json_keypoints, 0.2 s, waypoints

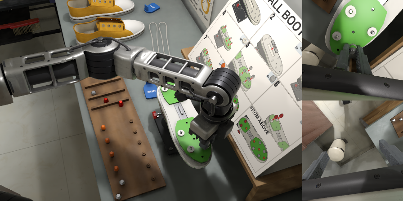R 321 -98 355, 0 0 -100, 0 100 0, 110. L 580 244 181, 0 0 -100, 64 77 0, 16. Base. Camera 474 -176 873, -5 61 -79, 100 9 0
{"right": {"points": [321.0, -98.0, 475.2, 321.0, -162.8, 355.1, 321.2, -32.8, 355.3]}, "left": {"points": [579.3, 243.9, 300.6, 591.2, 257.6, 180.6, 568.0, 229.9, 180.6]}, "base": [0.0, 0.0, 0.000]}

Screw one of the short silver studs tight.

{"left": {"points": [579.5, 244.0, 300.6, 591.7, 252.7, 180.6, 567.8, 235.0, 180.6]}, "base": [-0.1, -0.1, 0.000]}
